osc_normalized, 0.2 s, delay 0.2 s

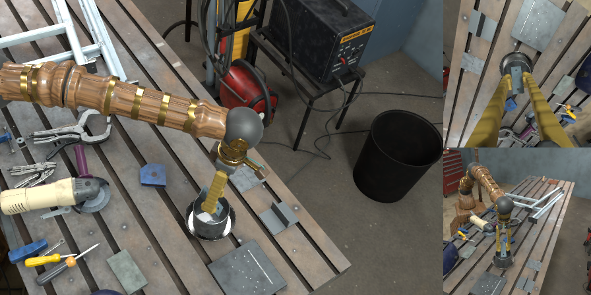R 1130 96 152, -13 2 -99, -19 -98 0, 33. Camera 1195 -574 1247, -6 61 -79, 97 20 9

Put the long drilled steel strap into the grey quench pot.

[0.002, 0.001, -0.155, 0.000, 0.000, 0.000, 1.00]
